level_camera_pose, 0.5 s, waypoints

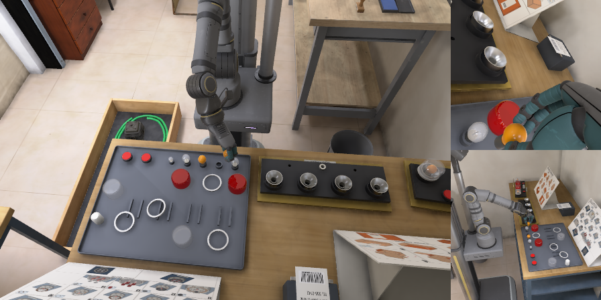R -14 750 485, 0 100 0, 49 0 -87, 18, tips 13 23 104, 20 54 106, 5 53 105. Base. Camera 1735, -2 83 55, 100 3 0
R497687371500600500549500413018t500500500i500500500m500500500 B500500500

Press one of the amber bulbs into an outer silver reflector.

R527686358500600500545500411003t501505498i500497499m500497499
